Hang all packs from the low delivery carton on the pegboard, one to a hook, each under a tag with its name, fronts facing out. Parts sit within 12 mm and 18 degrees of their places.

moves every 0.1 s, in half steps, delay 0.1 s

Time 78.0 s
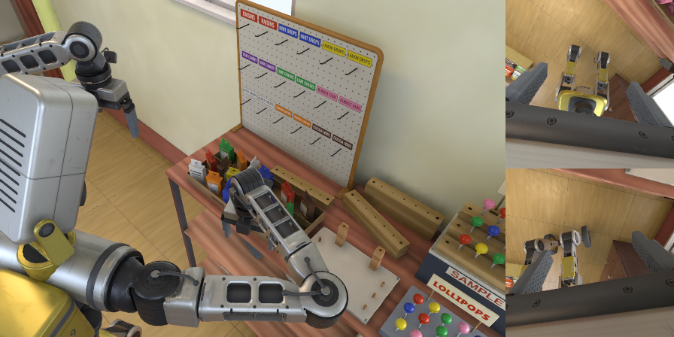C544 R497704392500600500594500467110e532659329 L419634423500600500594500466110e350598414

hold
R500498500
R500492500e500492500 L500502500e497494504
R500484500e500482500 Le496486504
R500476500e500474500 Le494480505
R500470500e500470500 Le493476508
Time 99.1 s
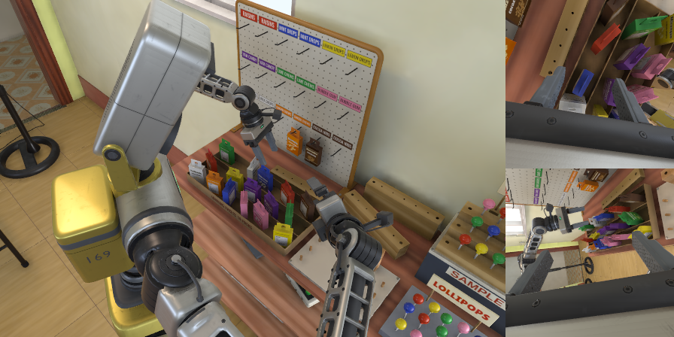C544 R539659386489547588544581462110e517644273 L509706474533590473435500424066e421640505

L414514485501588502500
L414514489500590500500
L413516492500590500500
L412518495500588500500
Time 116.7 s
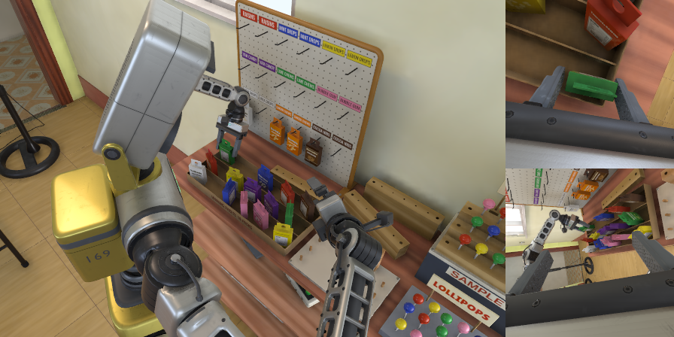C544 R539658386489547588544581462110e517643273 L474733511475591466420500560064e432645504

hold
hold
L500500500500500500496
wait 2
L500476500
L499452498e479476504
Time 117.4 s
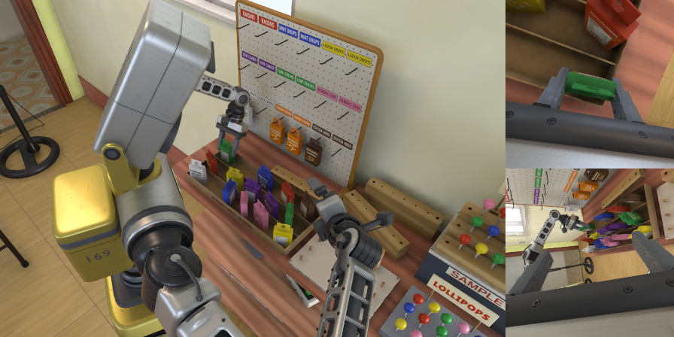C544 R539659386489547588544581462110e517643273 L474733511474591466420500560055e432645504

L493438490500494500500e464470504
L490434480500482500500e453476504
L499436476500458500500e443482502
L510440475498436501500e444488495
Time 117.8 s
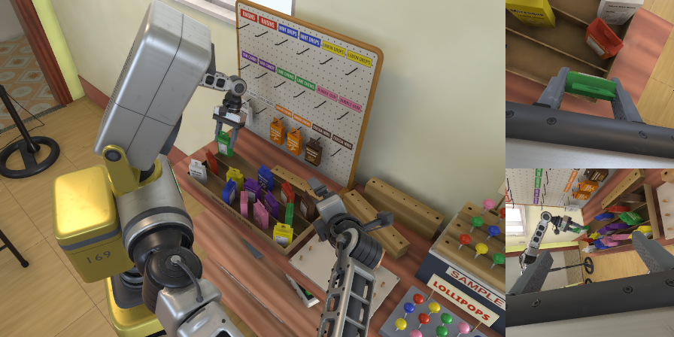C544 R539658386489547588544581462110e517644273 L473718508481591463412500547055e422639505

L523446479498422501500e447494493
L534448488500414500500e452496493
L541452493500412500500e455498491
L544454498498412501500e461498493
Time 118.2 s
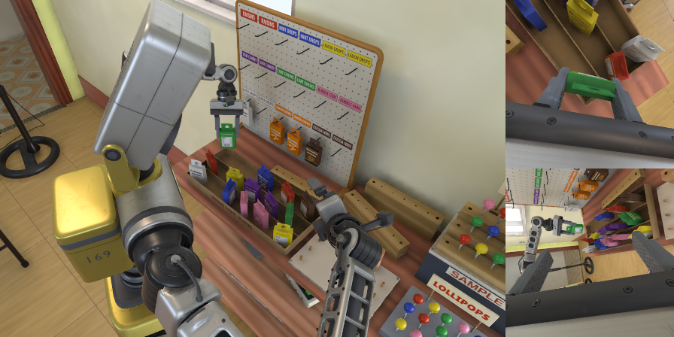C544 R539658386489547588544581462110e517644273 L479708505502591458400500496055e414638504

L546456502498412501500
L547458505500412500500
L548460507500412500500
L548460512500412500500
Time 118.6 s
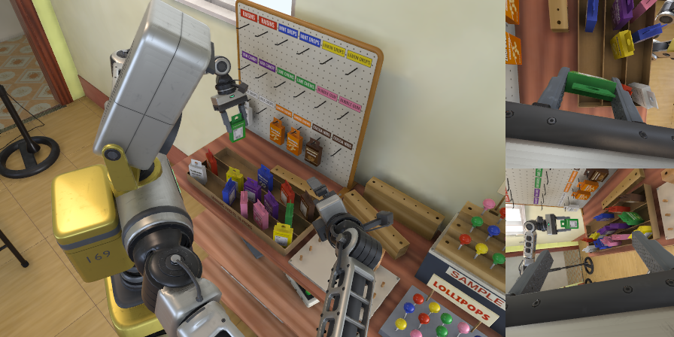C544 R539658386489547588544581462110e517644273 L488698505527591468423500437055e406638503

L549462513500412500500
L548462516500410500500
L546462517499410498500
L546464520499412498500
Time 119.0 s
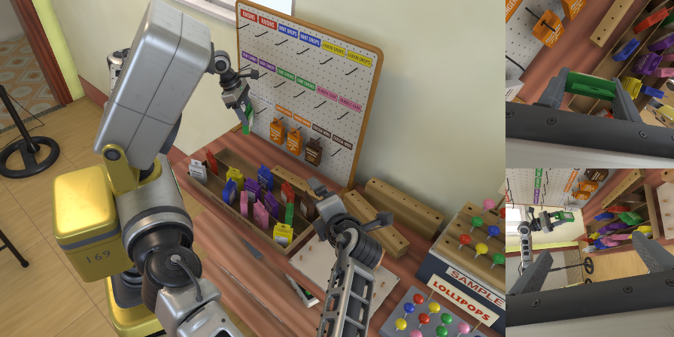C544 R539659386489547588544581462110e517644273 L500689509542591494485501401055e405637503

L546466520498412501500e545478509
Re501506502 L545466522498412501500e558470509
L543466523500414500500e571466507
L542466526500418500500
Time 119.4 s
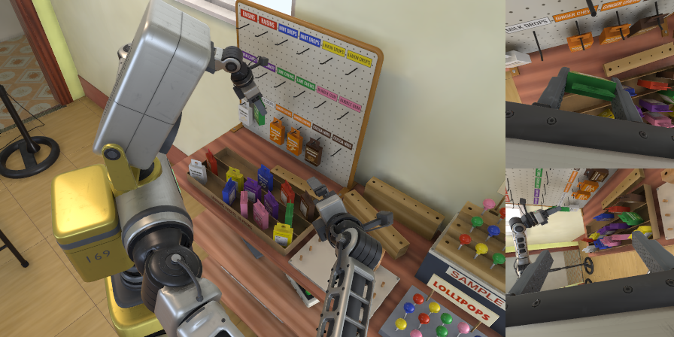C544 R539659386489547588544581462110e517644273 L510682513537591520547500412055e417632504

L540468527499440498500
L535474525499464498500
L521486516500484500500
hold
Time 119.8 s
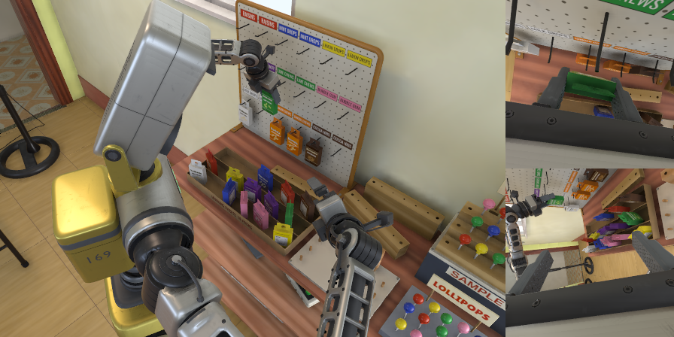C544 R539659386489547588544581462110e517644273 L517676518530591530572500430055e428627504

L500500500
hold
L501500502
L509504509
L515508517
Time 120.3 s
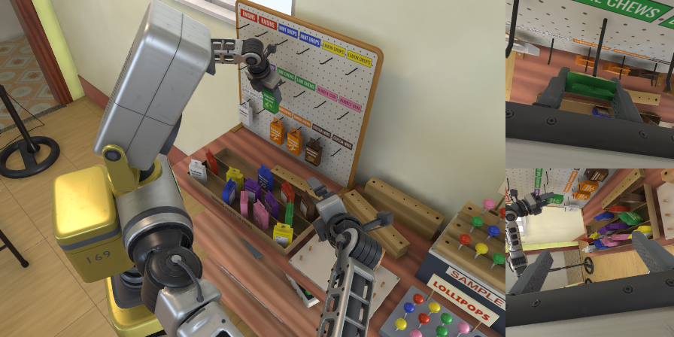C544 R539658386489547588544581462110e517644273 L517676518530591530572500430055e429627504

L520512521
L522512522
L522510522502500499500
L519510520
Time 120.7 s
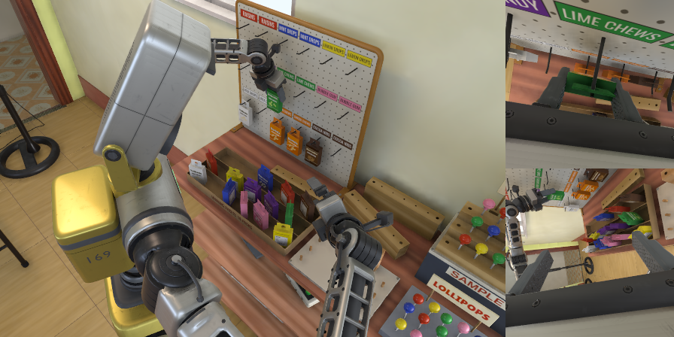C544 R539659386489547588544581462110e517644273 L522679523529591530572500430055e434628504

L511506513
hold
hold
hold
